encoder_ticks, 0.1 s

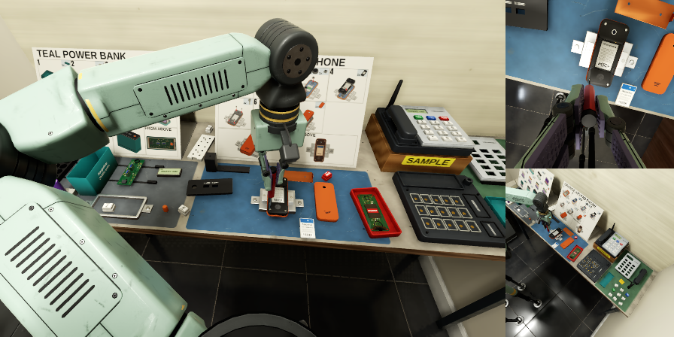R joints -65 110 69 123 61 96 103, 583 -14 948, 0 0 -100, 24 -97 0, 13. Torso joints 587. Base. Head 4 45. Camera 237 5 1319, 70 5 -71, 6 -100 0
1303,3304,2829,3451,2746,3136,3222,13,587,0,0,2048,2090,2563

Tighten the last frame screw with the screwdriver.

1296,3315,2836,3451,2740,3124,2895,0,588,0,0,2048,2090,2563
